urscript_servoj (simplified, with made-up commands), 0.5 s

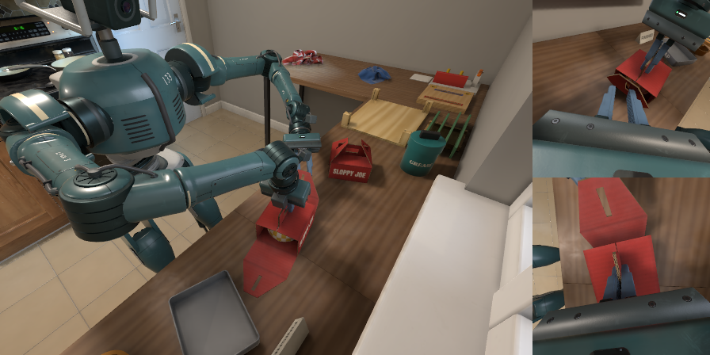R joints 94 11 -101 80 -75 64 -30, 483 61 85, -2 31 -95, 100 9 1, 4. L joints 70 75 -87 118 -76 22 -30, 469 185 106, 49 -71 -51, -82 -57 1, 21. Torso joints 397. Base. Camera 679 -354 583, -41 64 -65, 85 53 -2
right: servoj([1.6457, 0.1951, -1.7708, 1.3949, -1.3106, 1.1218, -0.5271])
right: rq_move(247)
left: servoj([1.2144, 1.3069, -1.5112, 2.0606, -1.3226, 0.3756, -0.5294])
left: rq_move(205)
set_torso([0.397])
set_base([0.000, 0.000, 0.0000])

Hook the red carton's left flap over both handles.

right: servoj([1.6359, 0.1934, -1.7778, 1.3914, -1.3180, 1.1159, -0.5297])
right: rq_move(246)
left: servoj([1.1997, 1.0664, -1.3621, 1.8500, -0.9822, 0.7047, -0.9569])
set_base([0.000, 0.000, -0.0001])
